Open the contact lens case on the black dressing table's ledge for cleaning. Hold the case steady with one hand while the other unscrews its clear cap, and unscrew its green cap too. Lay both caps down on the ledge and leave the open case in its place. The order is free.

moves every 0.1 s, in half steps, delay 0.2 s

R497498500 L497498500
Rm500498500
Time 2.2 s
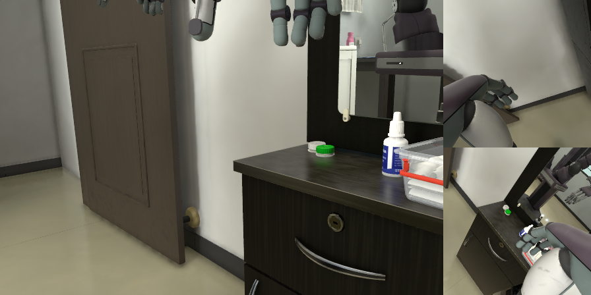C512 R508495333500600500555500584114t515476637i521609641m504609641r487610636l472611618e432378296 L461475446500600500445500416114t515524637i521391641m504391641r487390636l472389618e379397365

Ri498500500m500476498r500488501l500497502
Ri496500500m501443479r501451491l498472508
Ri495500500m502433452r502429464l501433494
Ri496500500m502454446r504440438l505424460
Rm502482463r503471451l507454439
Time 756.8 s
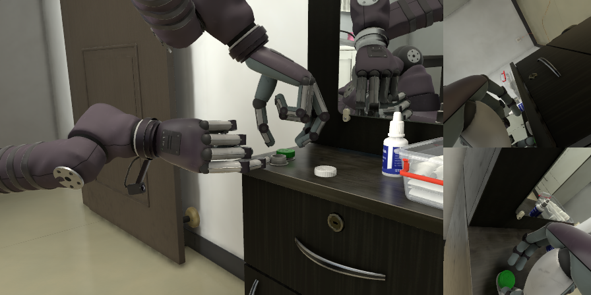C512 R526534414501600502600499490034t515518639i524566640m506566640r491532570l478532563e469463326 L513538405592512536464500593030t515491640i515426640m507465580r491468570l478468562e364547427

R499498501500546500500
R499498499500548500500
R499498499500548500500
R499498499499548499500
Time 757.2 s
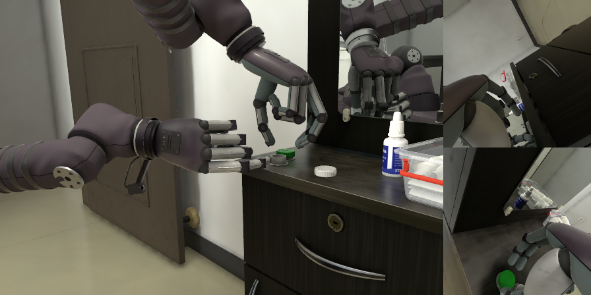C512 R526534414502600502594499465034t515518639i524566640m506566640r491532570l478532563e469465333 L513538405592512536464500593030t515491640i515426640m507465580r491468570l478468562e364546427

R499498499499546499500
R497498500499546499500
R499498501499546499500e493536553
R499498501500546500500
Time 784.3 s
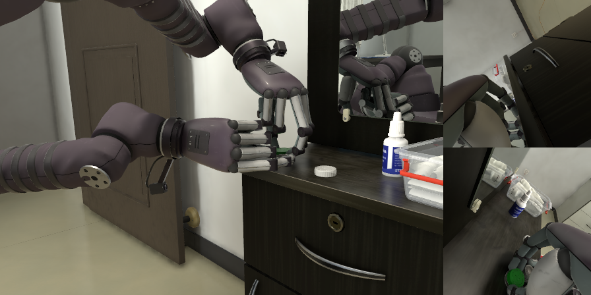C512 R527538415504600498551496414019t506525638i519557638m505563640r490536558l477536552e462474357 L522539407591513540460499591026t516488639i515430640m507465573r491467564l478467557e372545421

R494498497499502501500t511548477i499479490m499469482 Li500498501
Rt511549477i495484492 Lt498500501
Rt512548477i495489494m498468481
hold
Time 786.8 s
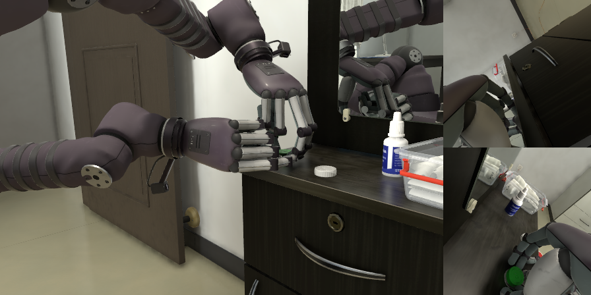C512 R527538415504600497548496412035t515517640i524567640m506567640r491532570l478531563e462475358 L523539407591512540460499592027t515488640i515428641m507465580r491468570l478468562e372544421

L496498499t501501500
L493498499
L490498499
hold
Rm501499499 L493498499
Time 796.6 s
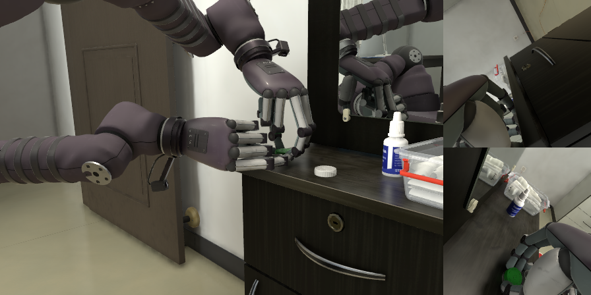C512 R527538414503600498552497414019t518526639i524557640m507562640r491536557l477536552e462473357 L522539409592513537463499593017t515481639i515434641m507462566r491463557l477465552e371540424

Rt497532487
hold
hold
Lt500484496i501515495r500500501
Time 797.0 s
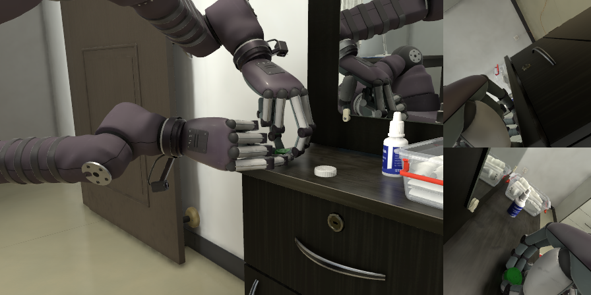C512 R526538414504600498553496415019t518526639i524557640m506562640r491536557l477536552e462473356 L522539409592512537463500593017t515481639i515434641m507462566r491463557l477465552e371540424

Lt500483496i501516495
Li501517495
hold
hold
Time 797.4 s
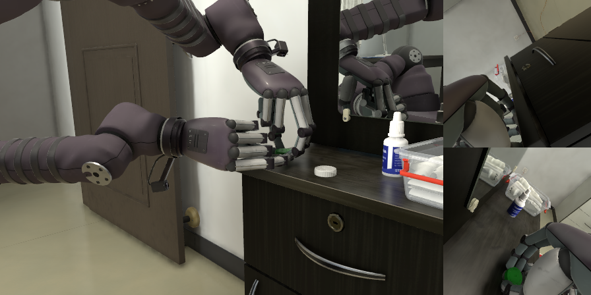C512 R526538414504600498552496415019t518526639i524558640m506562641r491536557l477536552e462473356 L522539409592512537463500593016t515480639i515435640m507462566r491463558l477465552e371540424

R496498502500498500500t498539484i496481491m499475487
R493498502500496500500t498541482i496480490
R493498502500494500500
Rm499474487
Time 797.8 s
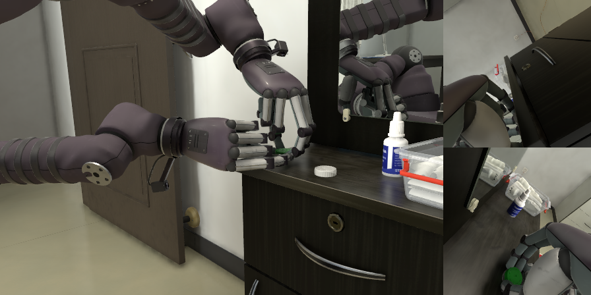C512 R526538414504600498553496415018t518526639i525557640m507562640r491536557l477536552e462473356 L522539409592512537463500593016t515480639i515436640m507462566r491463558l477465552e371540424

R493498502500494500500t497541482
R492498503 L501498496i502512496
R487498502501496501500t503531484i497487495m492473487 Lt503485498i501509497
Rt506526487i496485495m493476489
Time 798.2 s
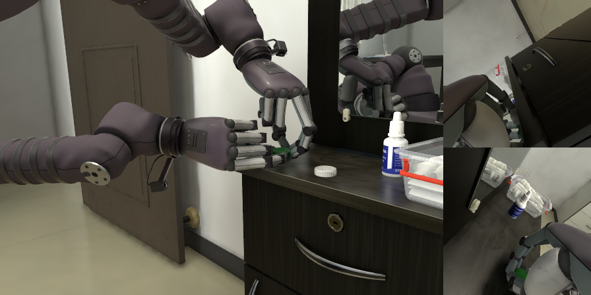C512 R527538414504600498555496416000t516542635i523548635m513559640r491536557l477536552e462472356 L522539409592512537463500593011t513478638i515442638m507462566r491463558l477465552e371540424

Rm494478489 Lt504488498
Rt507521489i497489496m495474487 Lt503487497
Rt508521488i498489495m498471484
Rt507519490i498489495m502479488 Lt502484497i502513496
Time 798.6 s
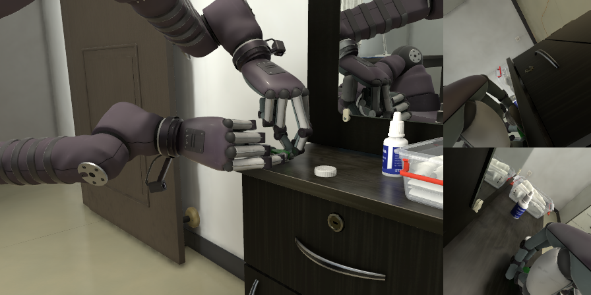C512 R526538415504600499556497417000t513555630i520540634m502550639r491536557l477536552e462471355 L521539408592512536463500593011t515477639i515440639m507462566r491463558l477465552e370540424

Ri498488495m501480489 Lt502489498i501508498r500500499
R494498500t505519489m500479488
R496496502500500500500t503519489i495488495m498478488 Lt499509502i498493505m500503514r500505512l501504511
Rt504519488i496488493 Lt499509502i498493505
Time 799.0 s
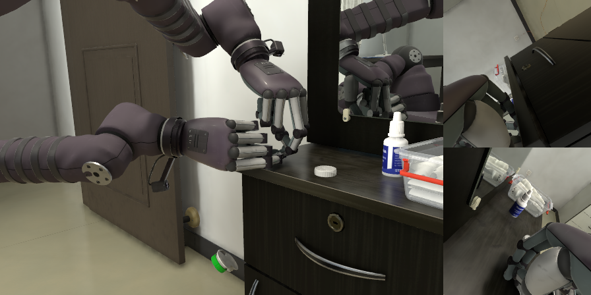C512 R526538414504600499556497417000t517558631i522539635m506548639r491536557l477536552e462471355 L522539409592512537463500593000t516467637i517453635m507462566r491463557l477465552e371540424

Rt504519488i496488493m499478487 Lt499508502i498495505r500503511
Rt500507497i499495499m499487494r499501498l500501498 Li500501501
R496498499t499501500i500498502m499490496r499501497 Li500504500
Rt498493503i501502503m499495499l500501498 Li500505500
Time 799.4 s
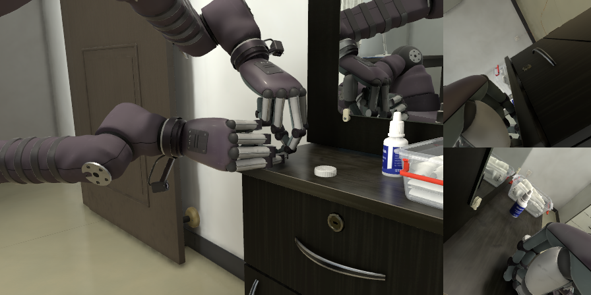C512 R526538415504600499556497417000t517557631i522538636m506545639r491536557l477536552e462471355 L522539409592512536463500593004t515475639i515447641m507466579r491468570l478469563e371540424

Rt496484505i501506504m500501501r500501500l499500500
Rt497486505i501505503r501498505l500498504 Lt500494499i500504498r500500499l500500499
Ri502504503r501497508l501496507 Lt500492499i501505497m500499497r500500497l500499498
Rt497488504r500496508l501497507 Lt500495499i501507497m500499500r500500499l500500499
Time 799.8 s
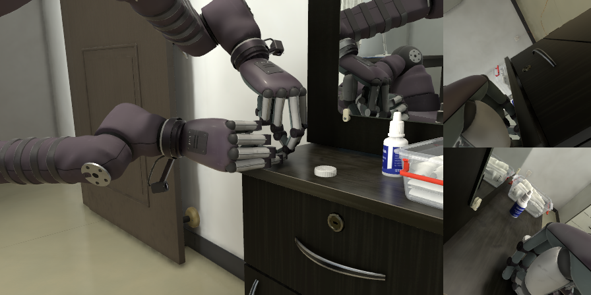C512 R526538415504600499556497417000t516553633i524541640m505544641r491537556l476536551e462471355 L522539408592513536463500593003t515476639i515450641m507465579r491468570l478469563e371540424

Rt496488503r500498506l501498505 Lt500495499i501508497m500500498r500500498l500499499
Lt500494499i501508498m500500497r500499498l500499498
Rt496490503m499500501 Lt500492499i501508497m500500496r500499497l500499497
Ri502503502r500500499 Lt501491498i501508497m500500496r500499496l500499497
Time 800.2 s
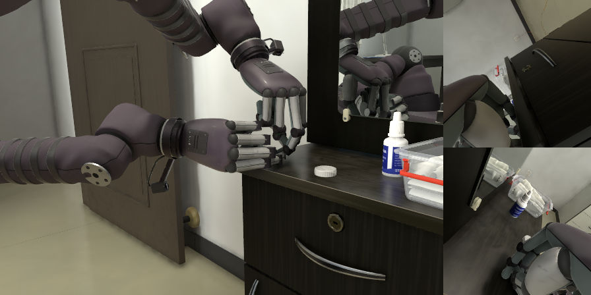C512 R526538415504600499556497417000t516552632i525541641m506544640r491533565l478533558e462471355 L522539408592513536463500593001t515475639i516453640m507465578r491468568l478468561e371540424

Rt496490503l500500499 Lt500499501i499498501m500500504r500501503l500501503
Rt496490503m500501500r500501498 Lt500493499i500504499m500500504l500501503
Rl500501499 Lt501486497i501510496m499500500r500500501l500501500
Lt501493499i501502499m499500501r500500501l500500501
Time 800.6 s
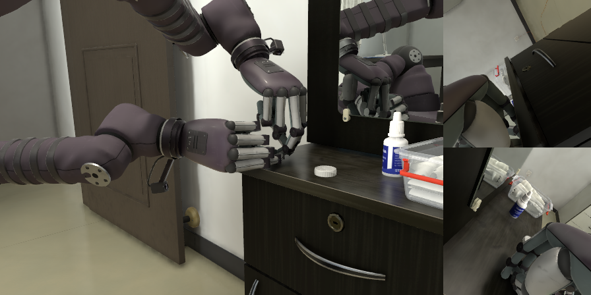C512 R526538415504600499556497417000t516550632i526542642m505544641r491533564l478533558e462471355 L522540408592513536463500593001t515475640i516455640m507465576r491468567l478468560e371540424

Lt502488497i502508496m500500498r500499498l500500499
Lt501494499i500502499m500500503r500500502l500500502
Rt495491503 Lt501487497i501508496m500500498r500500499l500500499
Lt502482495i502514493m500500496r500499496l500499497
Ri502503502m500501501 Lm500500496r500500496
Lm500500496r500499496l500499497
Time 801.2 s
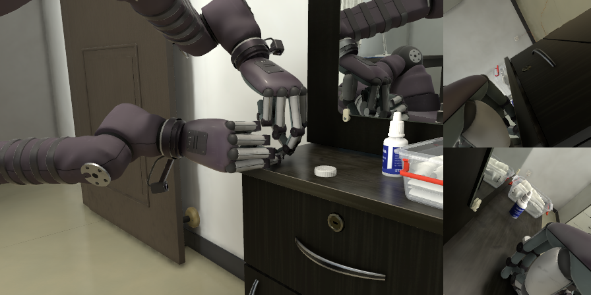C512 R526537415504600499556497417000t516550632i526542642m505544640r491534563l478533557e462471355 L522540408592513536463500593000t514473639i516456639m507465577r491467568l478468561e371540424

Ri501502501 Lt501487497i501506498m500500496r500499497l500499497
L497494497t501489497i501503499m500500497r500499498l500500498
R493498502 L488492495t500494499i499494501m500500502r500501502l500501502
L488492495t500499500i499485503m500502505r500501506l500501506
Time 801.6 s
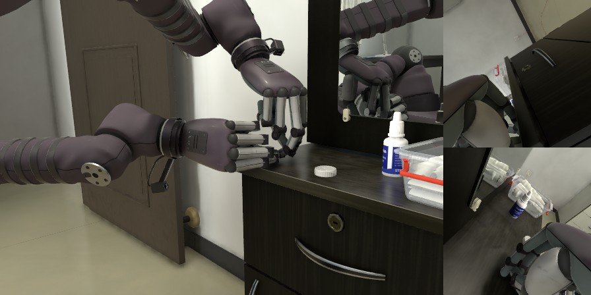C512 R526538414504600499556497417000t516549632i527544644m505545641r491534563l478533557e462471355 L522539409592513537463500593000t515471639i517461637m507464571r491466562l478467556e371540424

R494496500 L491494495t499502500i498483503m500503506r500501507l500501506
Li499488503m500501504r500501505
Rm500501500 Lt499500500m500500503r500501503
Ri500500499 Lm500499502
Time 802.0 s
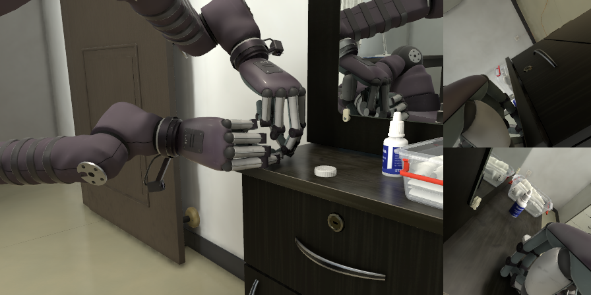C512 R525538415503600499556497417000t516548633i527544644m505544641r491534563l478533557e462471355 L521539408592513537463500593002t515473639i516446640m507467577r491467568l478468562e370541425

R499494499500498500500t495493502i501501500m500502500 L496496499t500508501i500490500m500499502
R497486500500492500500t495485503i501507501m500509502r500499502l500499501 L487496496t500520500i500481500
R497476497500484500500t495473504i502520503m499521502r500498505l500498504 L474492493t500522500
R498464496501476499500t495468503i499520500m500524502r500499506l500498505 L458488489t500512499
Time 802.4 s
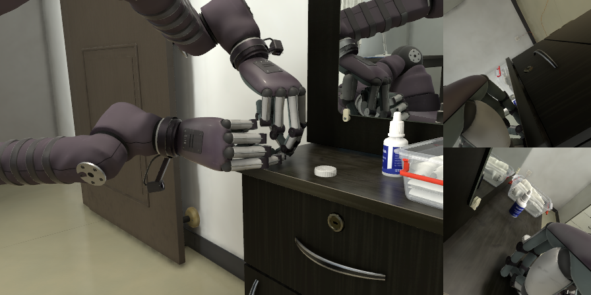C512 R525537415503600499557497418000t515547633i527544643m505543640r491534563l478533557e462471355 L520539408592512536463500593010t515477640i515438641m507466579r491468570l478468562e370541425

R498456493501468499500t499478502i499519499m501518500r500499505 L444484490t500501500
R498454490500464500500t501490501i499509497 L433480491
R499454489499464499500t502497501i498504498 L426478492i500501500
R499458486499464499500t502499501m500501499 L420474495t500498500
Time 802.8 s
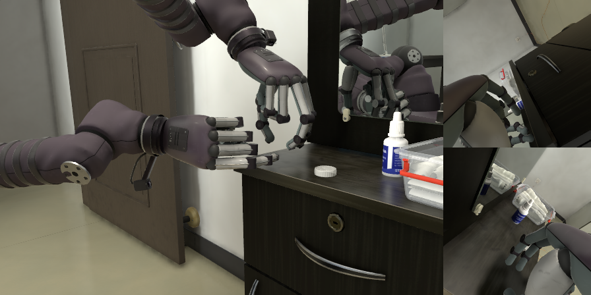C512 R525532414504600499567497426037t511516637i527567644m505568642r491532570l478531562e461466351 L514537406592512536463500593033t515493640i515424641m507465580r491468570l478468562e366544427

R501460482501464499500t502500501i498500499m500500499 L415472498t500499500
R502464477501464499500 L408468503
R502466474501464499500t501500501m501500500 L401468505
R500470473500466500500i499500500 L396466508
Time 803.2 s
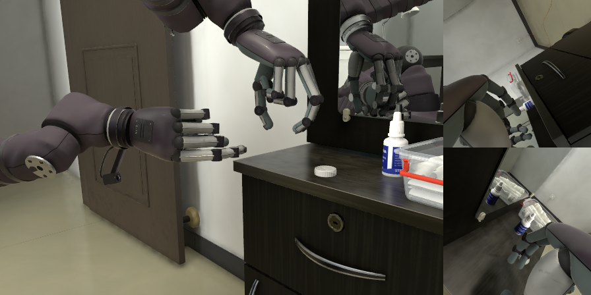C512 R526526412504600500581496441040t513514638i525569642m505570641r491532570l478531562e460459343 L501533406592512536463500593030t515491640i515425641m507465580r491468570l478468562e357548431

R500474473500468500500e495470446 L390464511
R500478476500472500500t501500501i499500499m500500499 L390460514
R501484482500478500500 L395462515
R499488489 L407466513e423494525
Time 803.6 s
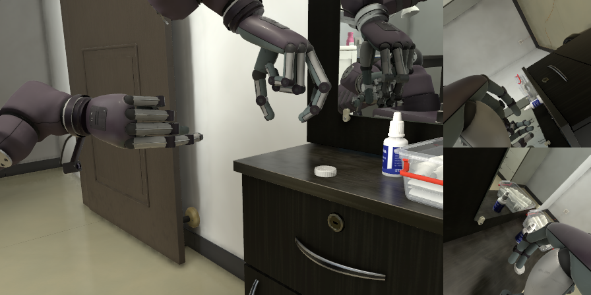C512 R526521408504600501590496457041t514514639i524569641m506570641r491532570l478531562e459452334 L485528407592512536463500593030t515491640i515425641m507465580r491468570l478468562e344550437

L425474511e439496517
L454482507e462498509
Le482498505
hold
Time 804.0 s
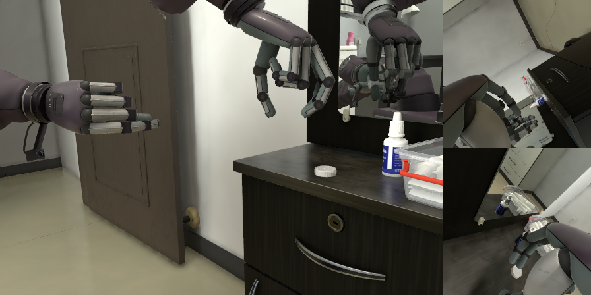C512 R526520406504600501593496464041t515514640i524569640m506570640r491532570l478531562e458449329 L470523409592512536463500593030t515491640i515425641m507465580r491468570l478468562e331549441

hold
R499498499 L497498500
Rt500498500i500503500m500503500
R492494482501498499500t500495500i500506500m500505500
R484488458500494500500i500505500
R472480426500490500500
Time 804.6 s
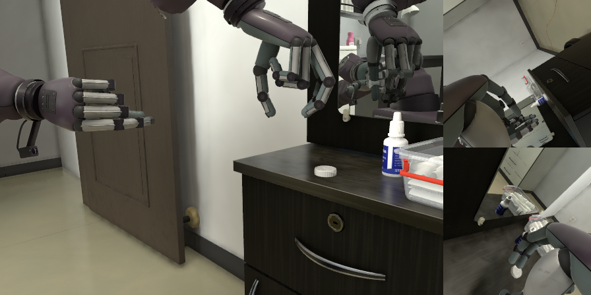C512 R526520406504600501593496464041t515514640i524569640m506570640r491532570l478531562e458449329 L469523409592512536463500593030t515491640i515425641m507465580r491468570l478468562e328548442

R464474400500488500500
R459476384500484500500
R457482375500482500500
R458498370500478500500
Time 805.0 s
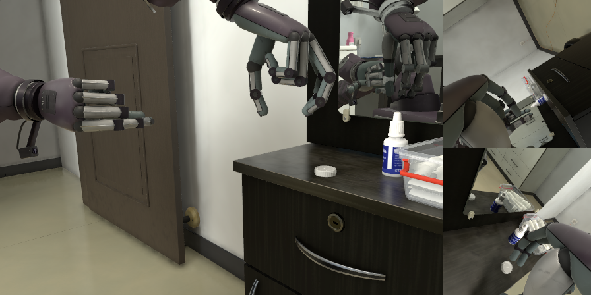C512 R523517394505600501595496469050t515509640i524574640m506575640r491532570l478531562e450440317 L469523409592512536463500593030t515491640i515425641m507465580r491468570l478468562e328548442

R461514370500474500500
R469538380500472500500
R475564394500470500500
R485592416499470501500
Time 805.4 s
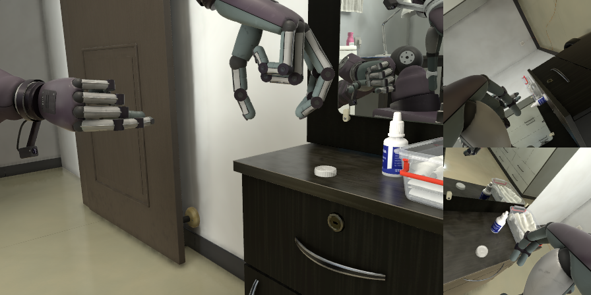C512 R517517376505600502598496480051t515509640i524574640m506575640r491532570l478531562e438432306 L469523409592512536463500593030t515491640i515425641m507465580r491468570l478468562e328549442

R491610435499472501500
R496624456500474500500
R500630470501476501500
R501634482501480501500
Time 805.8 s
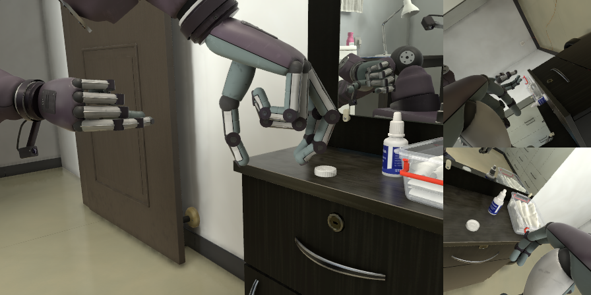C512 R515532360504600502600496498051t515509640i524574640m506575640r491532570l478531562e432429300 L469523409592512536463500593030t515491640i515425641m507465580r491468570l478468562e328548442

R504634487501482501500e594556491
R504634493501482501500
R505632494501484499500
R506628497501484499500
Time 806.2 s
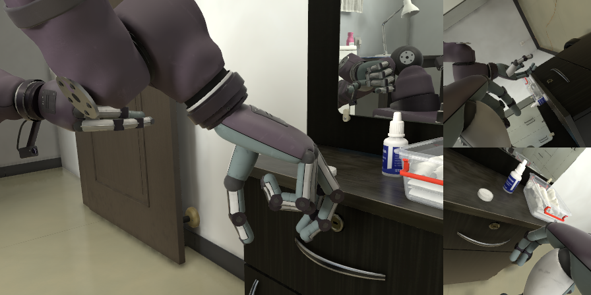C512 R515554357503600502600496509051t515509640i524574640m506575640r491532570l478531562e445437299 L469523409592512536463500593030t515491640i515425641m507465580r491468570l478468562e328548442

R506622500501486499500
R506606500
R504588501501492499500
R501558501
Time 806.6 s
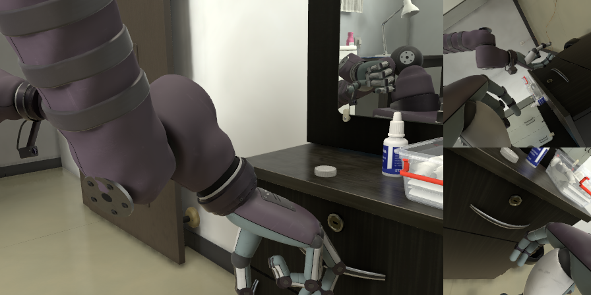C512 R516572357503600503599496517051t515509640i524574640m506575640r491532570l478531562e458447297 L469523409592513536463500593030t515491640i515425641m507465580r491468570l478468562e328548442

R500532500500496500500
hold
hold
hold
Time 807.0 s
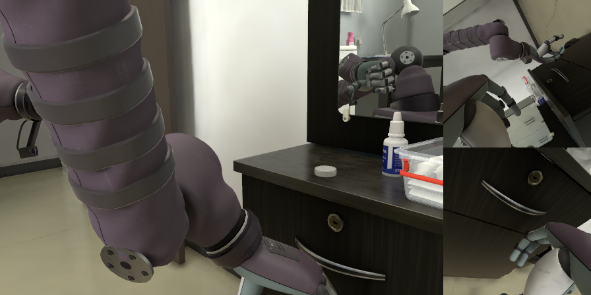C512 R517584357503600503598496520051t515509640i524574640m506575640r491532570l478531562e466458295 L469523409592513536463500593030t515491640i515425641m507465580r491468570l478468562e328548442

hold
R500496500
Rt500502500i500498500m500498500
R497514503t501505500i500499500m500499500r500500499
R493538507500502500500t500502500r500501500
R488574513500504500500t500504500i500499500m500499500r500500499
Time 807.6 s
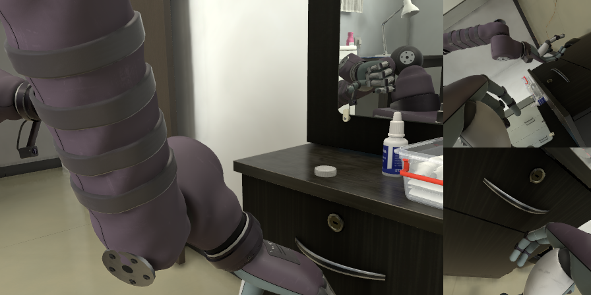C512 R517585357503600503598496521047t515511640i524573640m506573640r491532570l478531562e466458295 L469523409592512536463500593030t515491640i515425641m507465580r491468570l478468562e328548442

R484600521500506500500t500508499i500496499m500496499r500501497l500501498
R481618524500506500500t501514498i499493499m500493498r500500496l500500497e562612521
R480624525501508499500t500496500i500500501m500500501r500500501l500500501e558620528
R480626525i500503501m500503501
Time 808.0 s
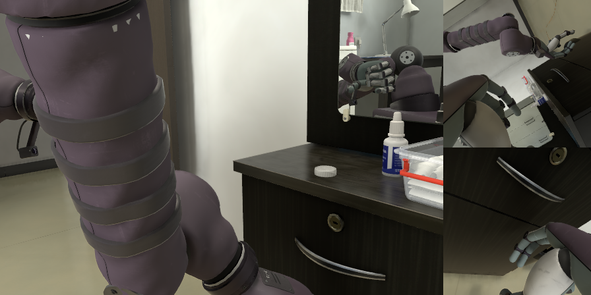C512 R515599360502600503598497518035t515520639i523569640m506570639r491533567l478532561e474471297 L469523409592513536463500593030t515491640i515425641m507465580r491468570l478468562e328548442

R480628525501508499500
R480628525500508500500
R479628527500508500500
R479626527500506500500
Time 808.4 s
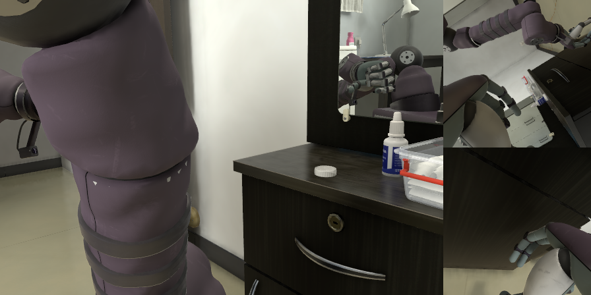C512 R513617363503600503599497515046t515512639i523572641m506572640r491532570l478532563e481486300 L469523409592513536463500593030t515491640i515425641m507465580r491468570l478468562e328548442

R480626525500506500500
R480628525500506500500e502622545
R480628525500508500500e494618557
R480628525e487614561
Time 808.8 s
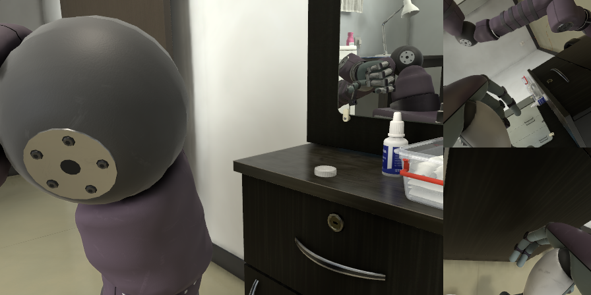C512 R509641368502600503599497510046t515511639i523572641m506573640r491532570l478532563e484512307 L469523409592513536463500593030t515491640i515425641m507465580r491468570l478468562e328548442

R480626525501508499500e479618556
R480622525501506499500
R480616522501506499500
R484600521500506500500
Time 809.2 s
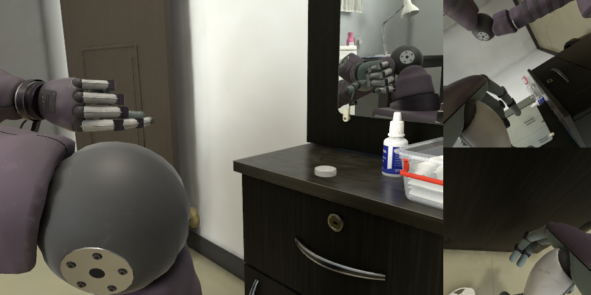C512 R507659371502600503600498507046t515511639i523572641m506573640r491532570l478532563e483525314 L469523409592513536463500593030t515491640i515425641m507465580r491468570l478468562e328548442

R487584515
R492556512499504499500
R495530506
hold
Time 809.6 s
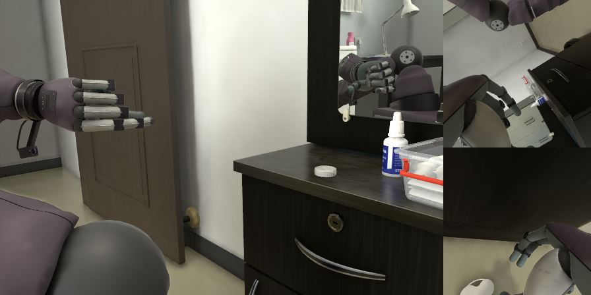C512 R504676375502600503600498504046t515511639i523572641m506573640r491532570l478532563e477542320 L469523409592513536463500593030t515491640i515425641m507465580r491468570l478468562e328548442

hold
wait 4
R501498501
hold
hold
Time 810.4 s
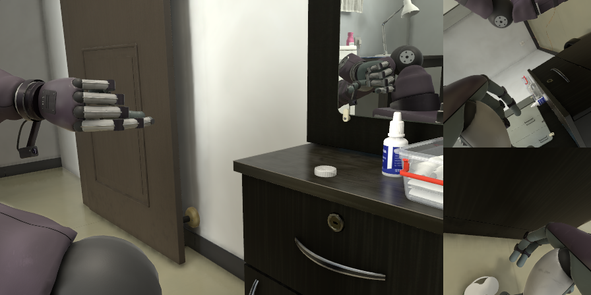C512 R504678375503600502600497503046t515511639i523572641m506573640r491532570l478532563e475546322 L469523409592512536463500593030t515491640i515425641m507465580r491468570l478468562e328548442

R500496500
hold
hold
R499510501500494500500e499494528
R496522504500486500500e495486563
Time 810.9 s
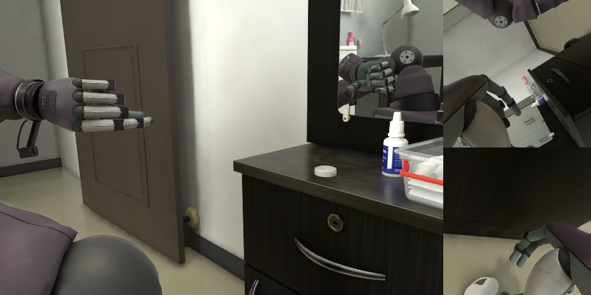C512 R504678375503600502600497503046t515511639i523572641m506573640r491532570l478532563e475546322 L469523409592512536463500593030t515491640i515425641m507465580r491468570l478468562e328548442

R496530507500480500500e484472615
R501528511497478500500e476478622
R506518511496482499500e476486592
R506508508e484496548
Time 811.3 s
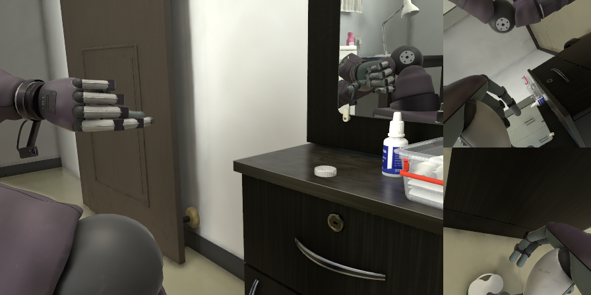C512 R503682376502600503599497511046t515511639i523572641m506573640r491532570l478532563e475544330 L469523409592512536463500593030t515491640i515425641m507465580r491468570l478468562e328548442

hold
hold
hold
R499504499t500501500
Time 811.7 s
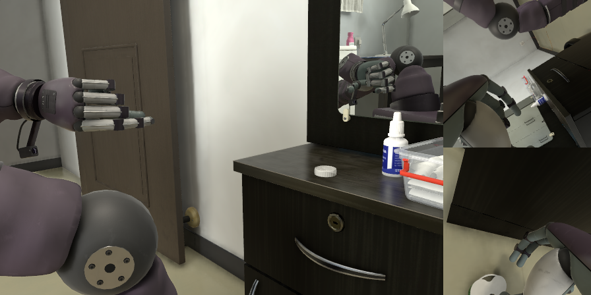C512 R504684377503600501599497517046t515511639i523572641m506573640r491532570l478532563e472543341 L469523409592512536463500593030t515491640i515425641m507465580r491468570l478468562e328548442

R498512496500502500500
R498518496501504501500e495526482
R497522494503506500500e495532476
R498524496503508500500e493536472
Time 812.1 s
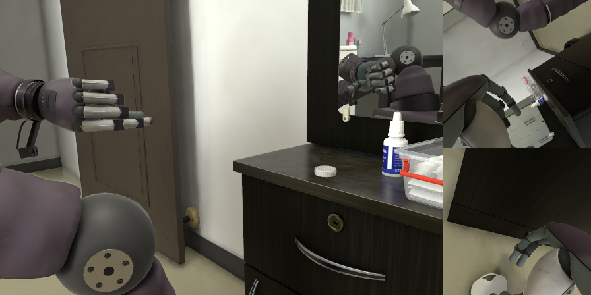C512 R504685377502600501599497517046t515512639i523572641m506573640r491532570l478532563e471543341 L469523409592512536463500593030t515491640i515425641m507465580r491468570l478468562e328548442

R498526496503506500500e490538475
R500526497e488538478
R501524499e486534482
R500516500e489526488
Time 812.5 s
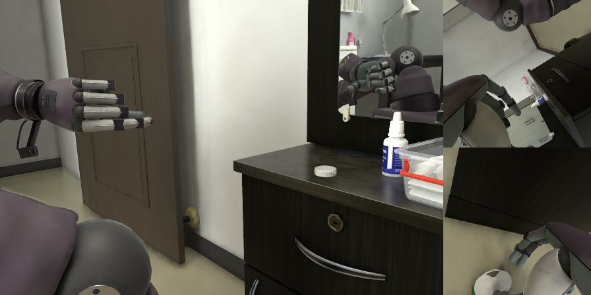C512 R503690376502600502599498513045t515512639i523572641m506573640r491532570l478532563e470550336 L469523409592512536463500593030t515491640i515425641m507465580r491468570l478468562e328548442

hold
hold
hold
hold
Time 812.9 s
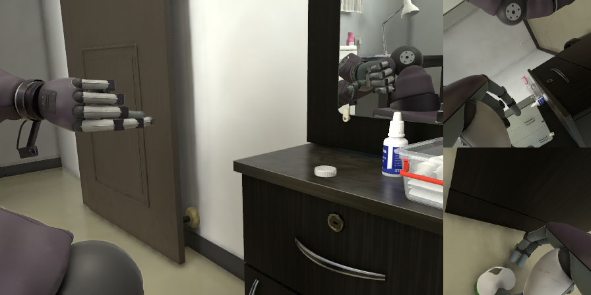C512 R504693376502600503599498513045t515512639i523572641m506573640r491532570l478532563e469553335 L469523409592512536463500593030t515491640i515425641m507465580r491468570l478468562e328548442

R500498500
R500500500
R500502500
R500504500
R501504499
R501504499
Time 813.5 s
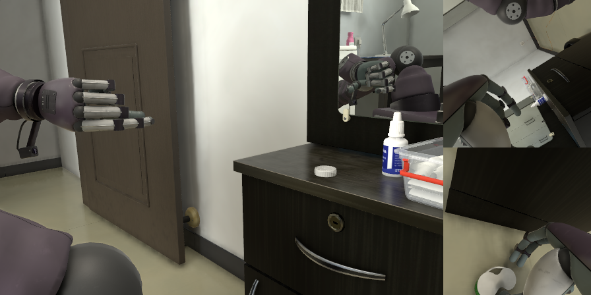C512 R504693376502600503599498513045t515512639i523572641m506573640r491532570l478532563e468554335 L469523409592512536463500593030t515491640i515425641m507465580r491468570l478468562e328548442

R501504499
R500504500
R500504500
R500504500
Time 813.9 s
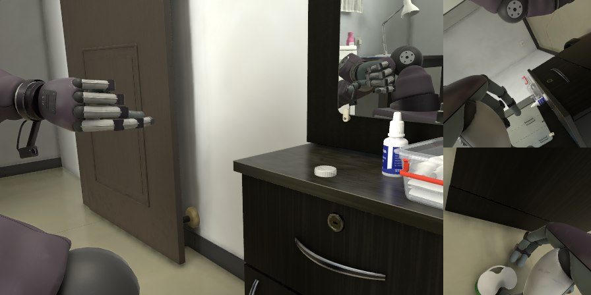C512 R504694376502600503599498513045t515512639i523572641m506573640r491532570l478532563e468555335 L469523409592512536463500593030t515491640i515425641m507465580r491468570l478468562e328548442

R500498500
hold
hold
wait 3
R497498500t500508500i500492500m500492500
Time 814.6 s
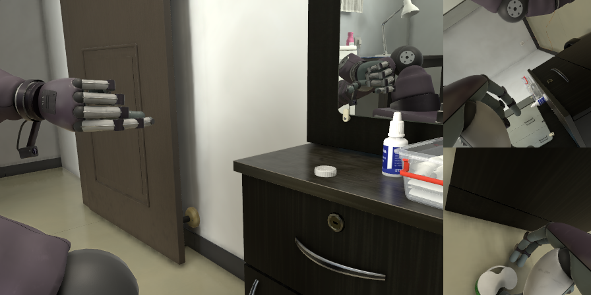C512 R504694376502600503599498513046t515512639i523572641m506573640r491532570l478532563e468555335 L469523409592512536463500593030t515491640i515425641m507465580r491468570l478468562e328548442

R496498502500502500500t500511500i500488500m500488500
R494498503t500502500i500496500m500496500
R495498506t501505499i500499499m500499499r500500499l500500499e498506493
R493496505t501508499i500497499m500498499r500500496l500500497e499506489
Rt501511499m500495499e499506489
